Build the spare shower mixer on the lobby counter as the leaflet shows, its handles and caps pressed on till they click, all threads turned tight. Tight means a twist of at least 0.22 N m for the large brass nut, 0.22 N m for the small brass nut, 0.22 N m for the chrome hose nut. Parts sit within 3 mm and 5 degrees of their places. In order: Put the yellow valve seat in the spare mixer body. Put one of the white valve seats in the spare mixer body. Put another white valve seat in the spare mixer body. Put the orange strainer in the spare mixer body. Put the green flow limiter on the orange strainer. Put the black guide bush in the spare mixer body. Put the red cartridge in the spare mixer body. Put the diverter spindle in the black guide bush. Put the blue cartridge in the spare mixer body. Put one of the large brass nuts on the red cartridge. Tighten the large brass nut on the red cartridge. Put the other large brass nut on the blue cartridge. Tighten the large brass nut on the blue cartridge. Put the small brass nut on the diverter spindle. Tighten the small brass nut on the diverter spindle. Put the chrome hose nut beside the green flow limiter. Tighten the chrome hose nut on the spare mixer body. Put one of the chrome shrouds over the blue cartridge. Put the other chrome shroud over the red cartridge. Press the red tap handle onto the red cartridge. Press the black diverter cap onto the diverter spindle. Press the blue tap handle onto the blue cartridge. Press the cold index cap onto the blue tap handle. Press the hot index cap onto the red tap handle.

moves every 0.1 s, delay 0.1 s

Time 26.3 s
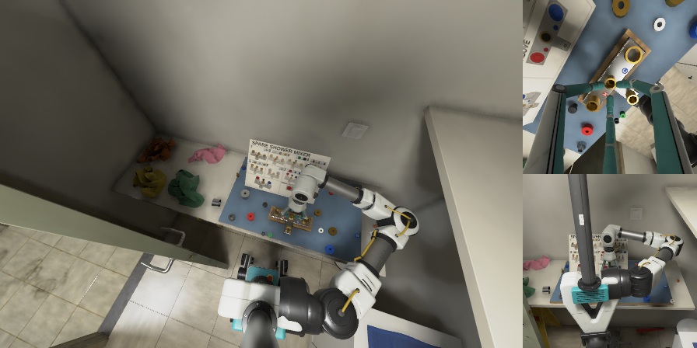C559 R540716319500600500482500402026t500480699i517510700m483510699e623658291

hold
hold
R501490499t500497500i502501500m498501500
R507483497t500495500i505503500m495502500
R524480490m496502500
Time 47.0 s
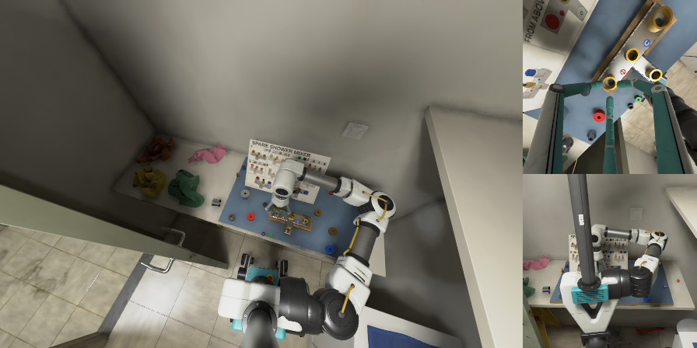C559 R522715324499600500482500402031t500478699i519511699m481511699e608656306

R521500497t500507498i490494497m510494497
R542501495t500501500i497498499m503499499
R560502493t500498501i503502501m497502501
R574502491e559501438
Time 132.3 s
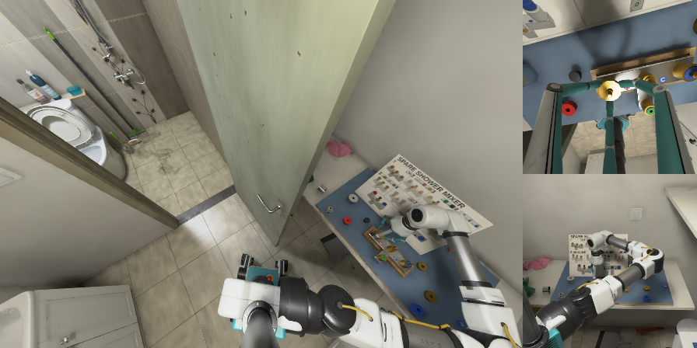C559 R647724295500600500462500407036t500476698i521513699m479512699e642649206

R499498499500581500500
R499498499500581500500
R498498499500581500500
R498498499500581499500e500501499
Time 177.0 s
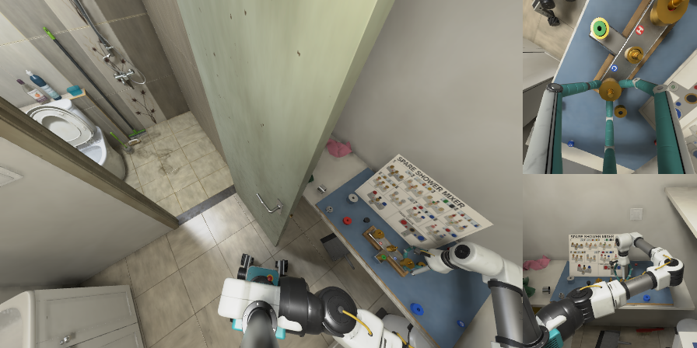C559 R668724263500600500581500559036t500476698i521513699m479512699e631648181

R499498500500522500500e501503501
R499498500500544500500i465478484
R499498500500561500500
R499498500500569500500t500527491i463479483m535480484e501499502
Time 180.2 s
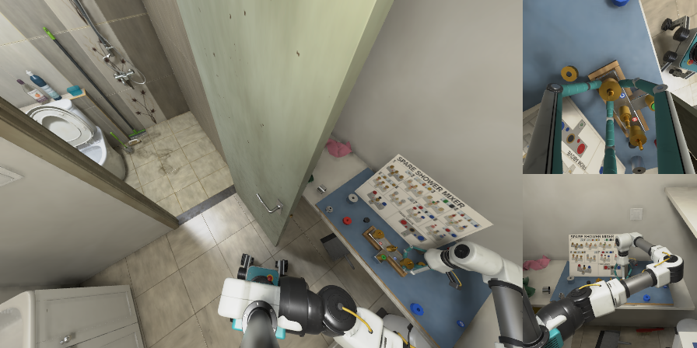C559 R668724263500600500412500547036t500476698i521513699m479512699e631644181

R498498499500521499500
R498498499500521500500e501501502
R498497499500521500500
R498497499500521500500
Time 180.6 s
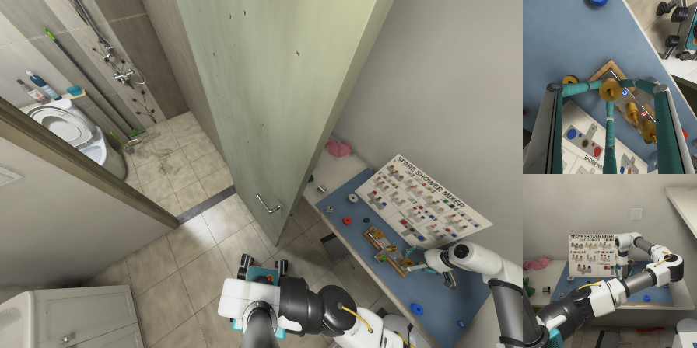C559 R668724262500600500424500566036t500476698i521513699m479512699e631643181

R498497499500521500500
R498497499500521500500t500526492i463479483m537481484
R498497499500522500500e501502501
R498498499500522500500
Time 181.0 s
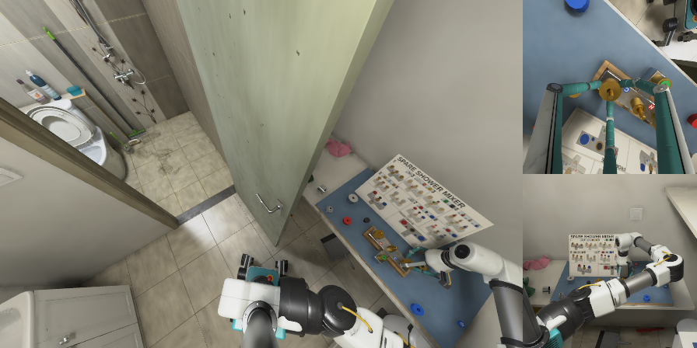C559 R668724262500600500441500581036t500476698i522513699m479513699e630642181

R498498499500522500500t500525492i464480484m536481485
R498497499500521500500
R498497500500521500500t500524492i464481484m535482485
R498497500500521500500
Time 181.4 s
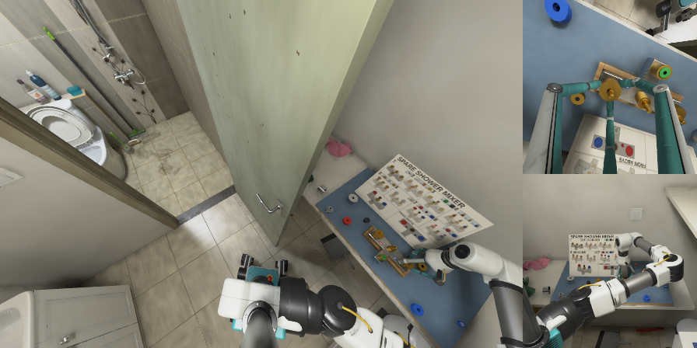C559 R668724262500600500462500592036t500476698i522513699m479513699e630642181

R498497500500521500500
R498497500500521499500t500525492i463480483m535481484e501502501
R498497500500521499500
R498497500500521500500
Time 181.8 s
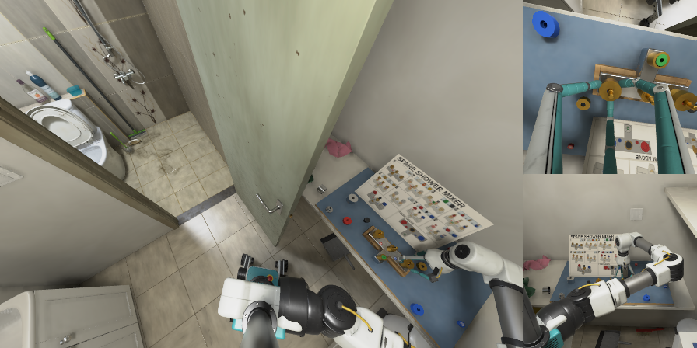C559 R668724262500600500484500599036t500476698i521513699m479512699e630642181

R498497499500522500500
R498497500500522500500
R498497500500521500500
R498497500500520500500
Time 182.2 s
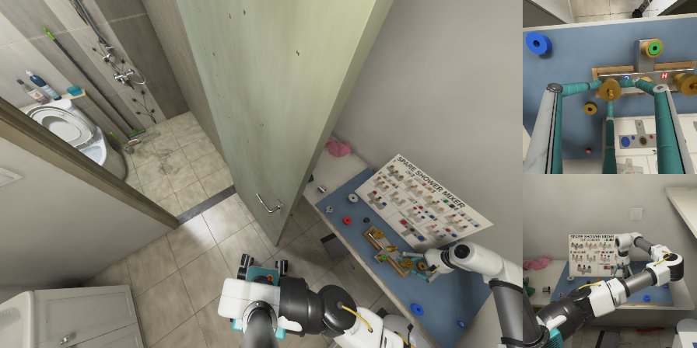C559 R668724262500600500507500600036t500476698i521513699m479513699e630642181

R498497500500515500500
hold
hold
hold
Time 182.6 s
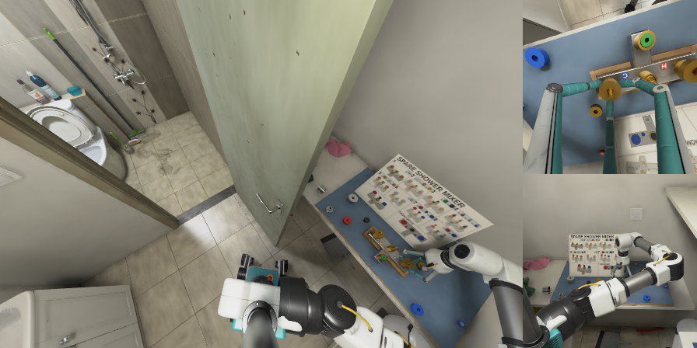C559 R668724262500600500520500598036t500476698i521513699m479512699e630641181

hold
Rt500519494i471485488m528486489
Rt500506498i490495497m510495497
R498497500500502500500t500499500i501500500m499500500
R498498500500500500500t500499500i501501500m499501500e501505500
R498498499500480500500t500499500i501501500m499501500e501506500
R499498499500455500500t500499500i502501500m499501500
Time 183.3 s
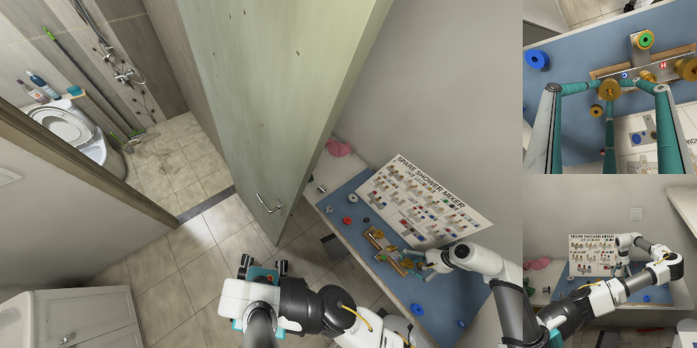C559 R668724263500600500521500598041t500473698i523514699m476514699e631642181

R499499499500434500500t500498500i502501500m499501500e501506500
R499499499500424500500
R499499500500421500500i501501500m499501500e501505500
R499499500500420499500t500499500i501501500m498501500
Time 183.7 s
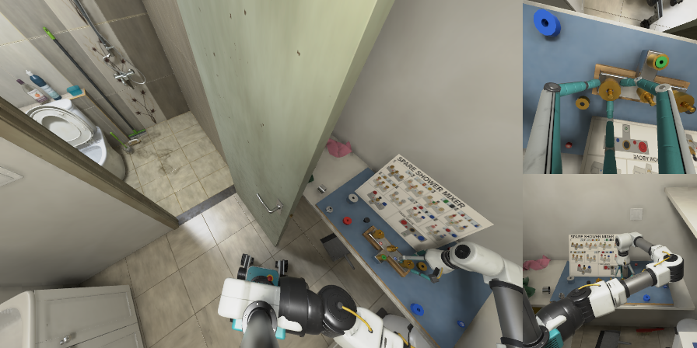C559 R668724262500600500446500584045t500471698i525515699m475515699e631643181

R499499500500419499500t500499501i501500500e501507500
R499499500500419500500t500498501i501500500
R499498499500419500500
R499498500500419500500t500502500i498499500m502499500e501506500
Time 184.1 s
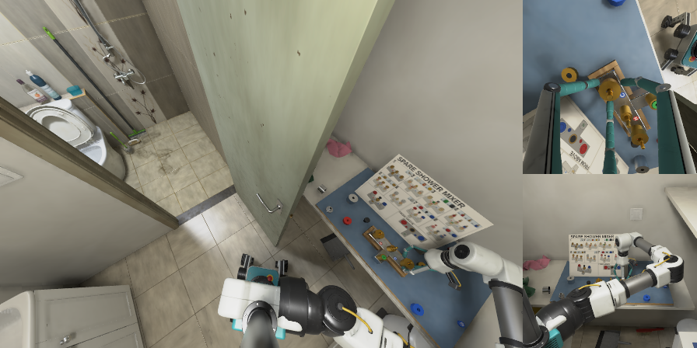C559 R668724262500600500401500513048t500469699i526515699m473515699e631644181

R499498500500419500500t500504500i496498500m504498500
R498498500500423500500t500504500i496498500
R498499499500443500500t500504500i497498500m503498500
Rt500509498i489493497m512493497
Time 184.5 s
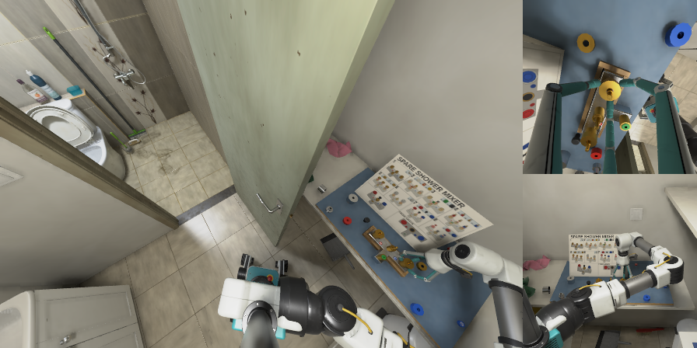C559 R668724263500600500418500442042t500473699i523514699m476514699e631645181

Rt500522492i472483489m528484489
Rt500534487i459475480m541477480
Rt500531489i463477483m538480483
Rt500530489i463477482m539480482
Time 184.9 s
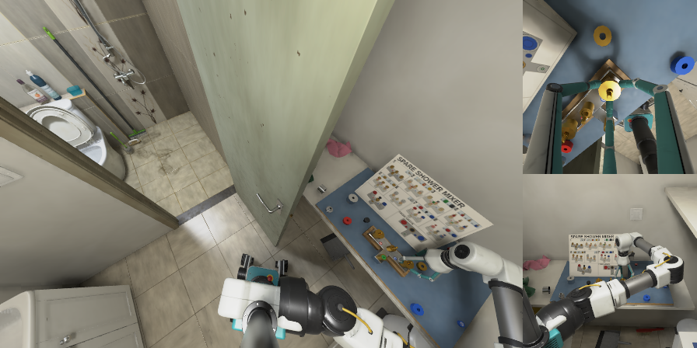C559 R668724262500600500431500428036t500476698i520513699m478512699e631645181

R498498499500501500500m538480483
R498498499500509500500i464477483e501504501
R498498499500519500500i463476482
R499498499500527500500i462476482m539479482
R499498499500530500500
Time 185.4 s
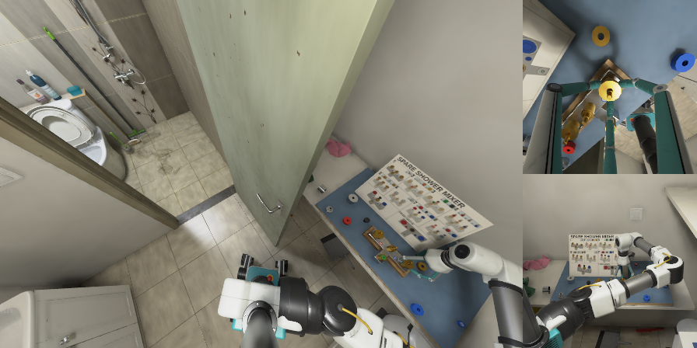C559 R668724262500600500423500436036t500476698i521512699m479513699e631645181

R499498499500531499500
R499498499500532499500e501500502
R498497499500532499500
R498497499500532500500
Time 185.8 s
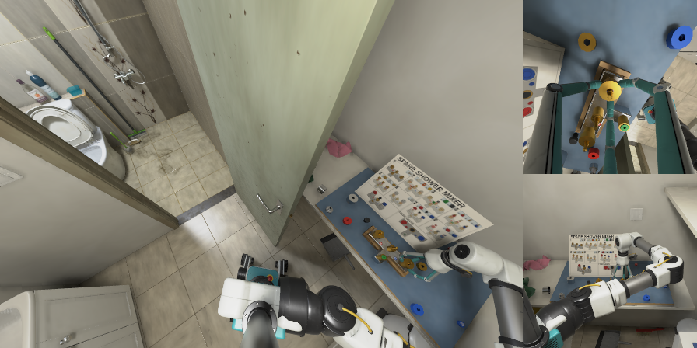C559 R668724262500600500406500465036t500476698i521512699m479513699e631644181

R499497499501532500500
R499498499501532500500e501500502
R498498499500532500500
R498498499500531500500i461477481m538477482
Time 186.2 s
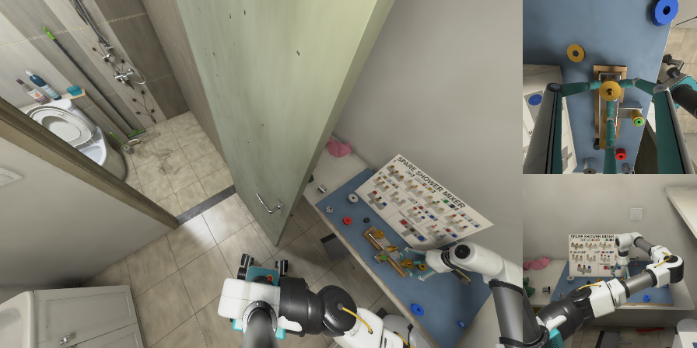C559 R668724262500600500400500499036t500476698i521512699m479513699e631644181

R498497499500531500500e501503501
R498497499500531500500
R498497499500532499500
R498497500500532499500
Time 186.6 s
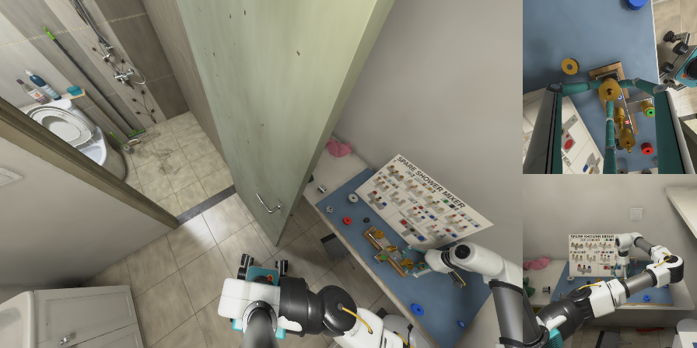C559 R668724262500600500405500532036t500476698i521513699m479512699e631644181

R498497500500532500500
R499497499500531500500
R499497499500531500500e501502501
R498497499500532500500
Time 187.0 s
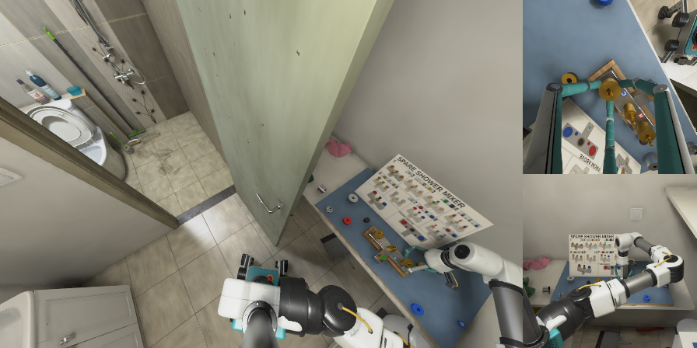C559 R668724263500600500422500562036t500476698i521513699m479512699e630643181

R498497499500532500500
R498497499500532500500
R498497500500531500500
R498497500500531500500
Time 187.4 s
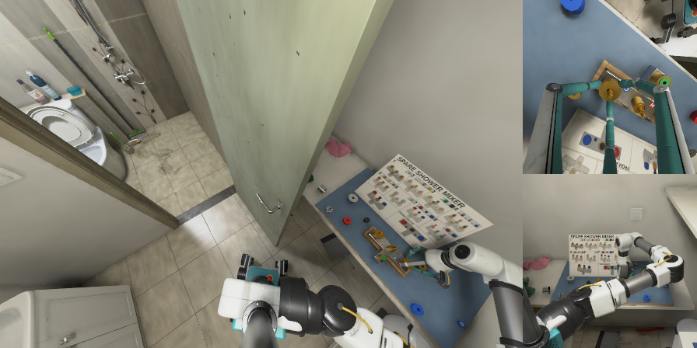C559 R668724262500600500448500585036t500476698i521513699m479512699e630643181

R499497500500532500500
R499497499500532500500e501501502
R498497499500532500500
R498497499500532500500
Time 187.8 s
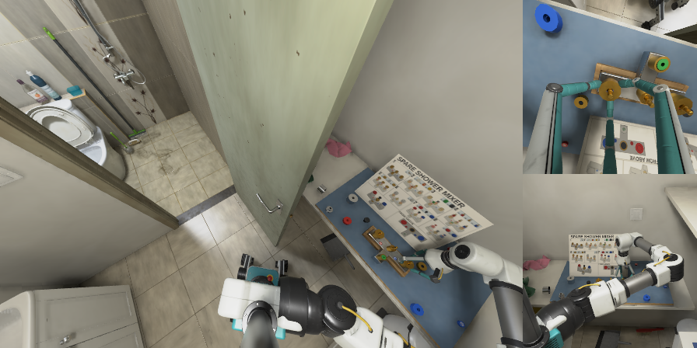C559 R668724262500600500479500598036t500476698i521513699m479512699e630642181

R498497500500531500500
R498497500500530500500
R499497500500522500500e502501503
hold
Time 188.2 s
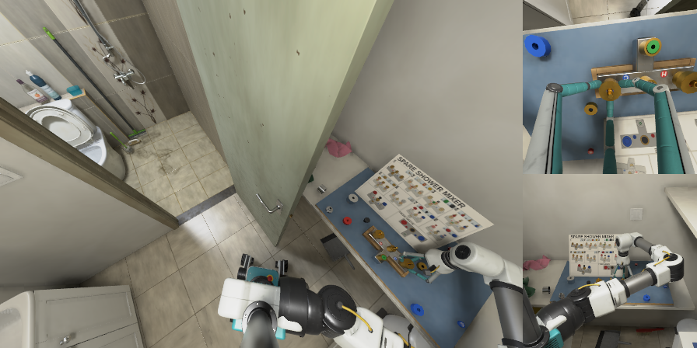C559 R668724262500600500513500599036t500476698i521513699m479512699e630641181

hold
hold
hold
hold
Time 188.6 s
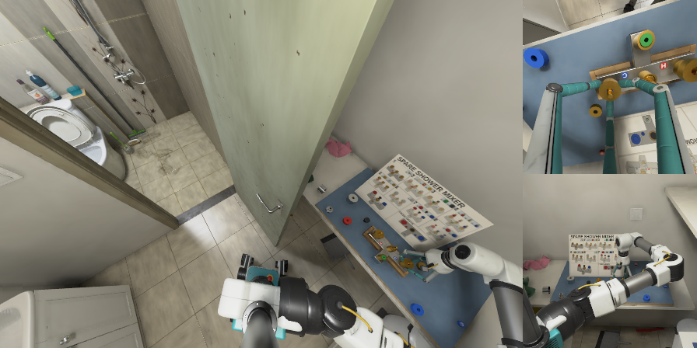C559 R668724263500600500520500598036t500476698i521513699m479512699e630642181

R498497499500501499500t500515496i479488493m520489493
Rt500501500i500500501m500500501
R498497499500503500500t500499500i501500500m499500500
R499498500500500500500t500499500i501500500m499500500
R499498500499480500500t500498499i501500499m499500499
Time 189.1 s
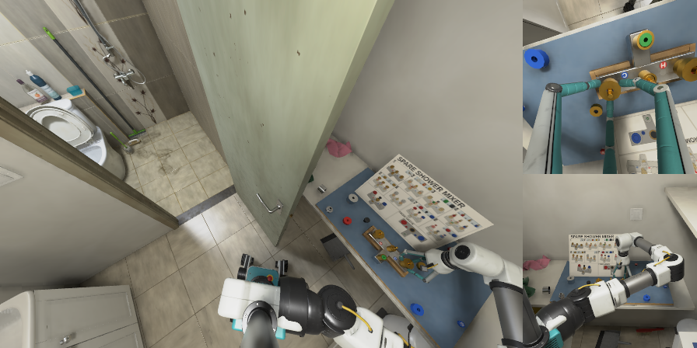C559 R668723262500600501522499598041t500473698i523514699m477514699e630641181

R499499500499455500500i501501499m499501499e502504502
R498499499500434500500t500499500
R498499499500424500500e502507502
R499499499500421500500i502501500m499501500
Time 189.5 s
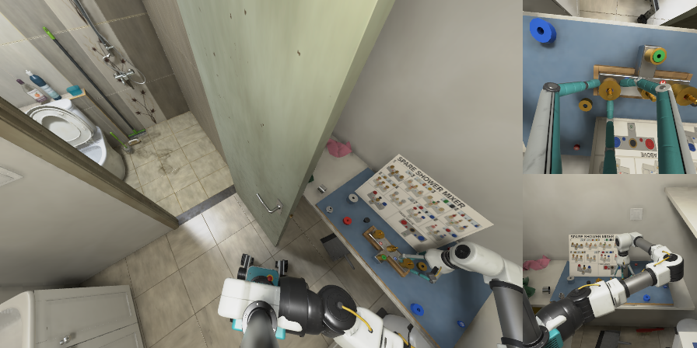C559 R668724262500600500466500594044t500472698i524515699m476515698e631642181

R499498500500420500500t500499501i502501501m498501501e502506502
R499498500500420500500t500498501
R499498500500419499500e502507502
R499499499500419499500m499500500
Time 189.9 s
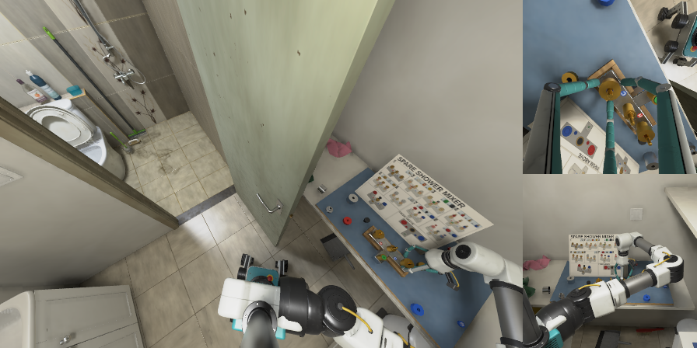C559 R668723262500600500406500535048t500470699i526516699m474516699e631643181

R498499500500419499500t500502500i498498500m502498500e501507500
R498498500500419500500t500504500i496497500m504497500
R498498500500423500500t500504500i496497500
R499498499500443500500t500501500i498499500m501499500
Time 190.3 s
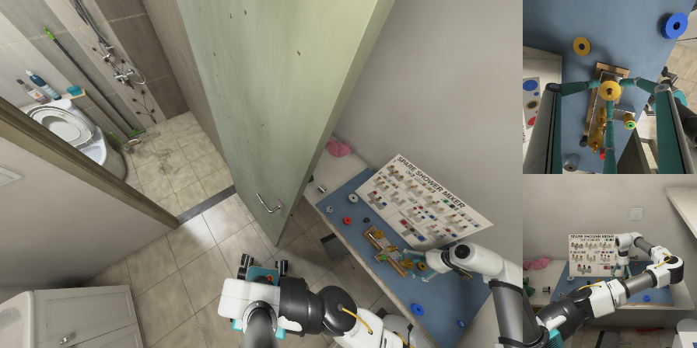C559 R668723263500600500413500451041t500473699i523513700m476513699e631645181

Rt500510497i487492496m513493496
Rt500524492i471482488m530484488
Rt500536486i457474478m544476478
Rt500534487
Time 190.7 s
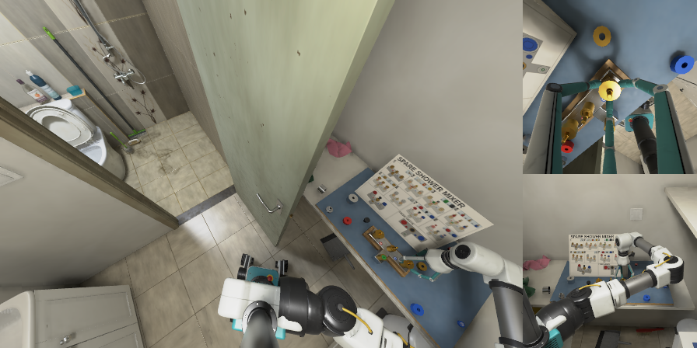C559 R668724262500600500430500428036t500476698i521513699m478512698e631644181

hold
R498498499500501500500i459474479e501504501
R498498499500509500500m543477479e501504501
R498498499500519500500
R498498499500526500500
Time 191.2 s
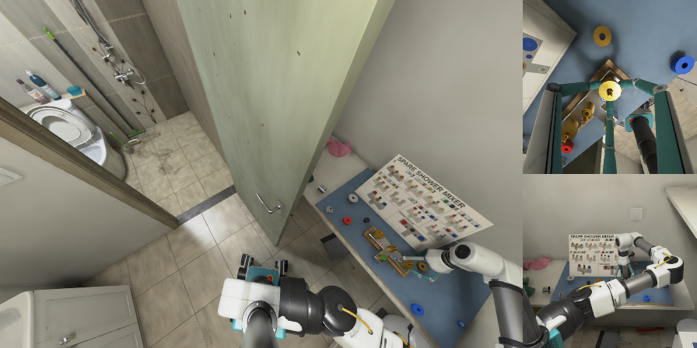C559 R668724262500600500427500431036t500476698i521512699m479513698e631645181

R498498499500530500500
R499498499500531500500i457477479m540475480
R499498499500532500500e501501501
R499498499500532500500
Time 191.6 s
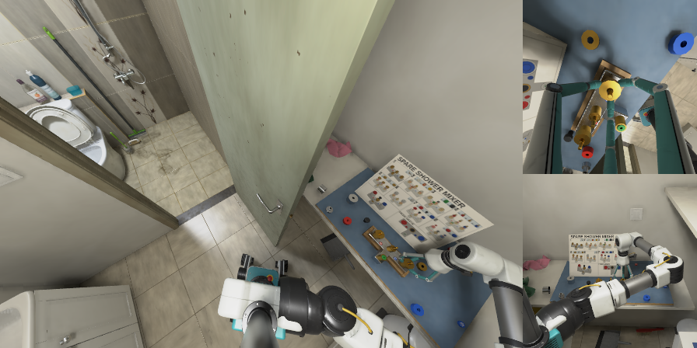C559 R668724262500600500410500457036t500476698i522512699m479513698e631644181

R498498499500532499500
R498498499500532499500
R498497499500532500500e500500500
R498497499500531500500t500532488i457477479m540474480
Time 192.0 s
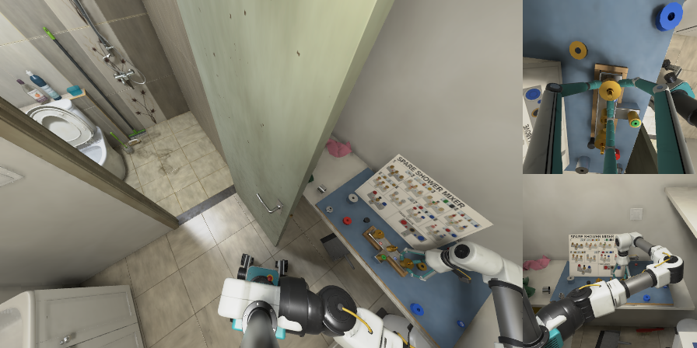C559 R668724263500600500400500491036t500476698i522512699m479513698e631644181

R499497499500531500500
R498497499500531500500
R498498499500532500500e501501501
R498498499501532500500
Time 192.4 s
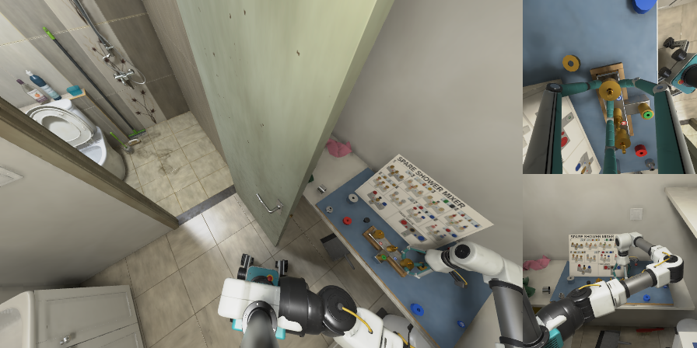C559 R668724262500600500403500524036t500476698i521512699m479513698e631643181

R498497499500532499500
R498497499500531499500
R498497500500531500500
R498497500500531500500e501501502
